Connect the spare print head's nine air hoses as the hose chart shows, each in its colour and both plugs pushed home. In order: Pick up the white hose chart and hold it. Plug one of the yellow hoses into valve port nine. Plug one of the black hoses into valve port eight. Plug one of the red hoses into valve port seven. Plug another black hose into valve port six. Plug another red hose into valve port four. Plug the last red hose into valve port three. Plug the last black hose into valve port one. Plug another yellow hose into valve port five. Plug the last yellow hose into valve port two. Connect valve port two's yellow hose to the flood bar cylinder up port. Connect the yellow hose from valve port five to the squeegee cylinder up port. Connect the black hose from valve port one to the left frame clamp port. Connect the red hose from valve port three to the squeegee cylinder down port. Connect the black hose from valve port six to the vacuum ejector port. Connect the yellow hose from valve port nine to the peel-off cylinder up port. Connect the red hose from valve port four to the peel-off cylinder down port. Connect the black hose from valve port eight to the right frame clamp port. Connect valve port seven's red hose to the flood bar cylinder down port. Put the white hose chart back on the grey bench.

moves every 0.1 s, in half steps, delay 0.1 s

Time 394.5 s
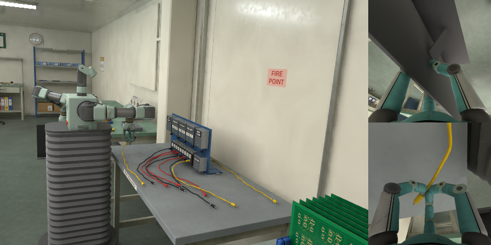C510 R408641796502600503411500546002t500485634i506503634m495502635e446575735 L245650897488597522543525413000t500507646i505494646m496494645e228563824

R548484495500546500500
R549482494500546500500
R553482489500546500500
R560484483500546500500
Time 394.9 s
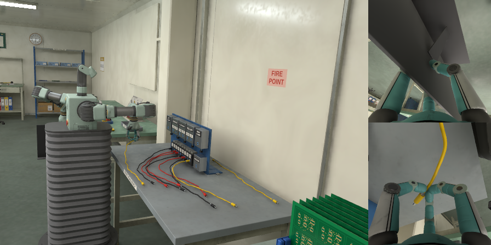C510 R415639796502600502425500566002t500485634i506503634m496502635e447571733 L245650897488597522543525413000t500507646i505494646m496494645e228563824

R566484475500544500500
R580484459500542500500
R592486443501536498500
R600490424501526498500
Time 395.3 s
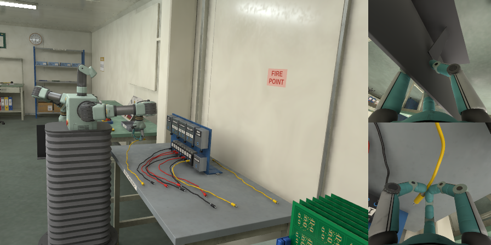C510 R427636793503600501444501583002t500485634i506503634m496502635e449568726 L245650897488597522543525413000t500507646i505494646m496494645e228563824

R601494412e515512399
R600498405
R597502401
R597506401
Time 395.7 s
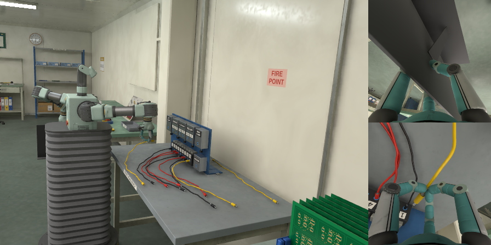C510 R444635779503600501454500589002t500485634i506503634m496502635e452569709 L245650897488597522543525413000t500507646i505494646m496494645e228563824

R596512403500500500500
R595522407
R592534417
R585540437
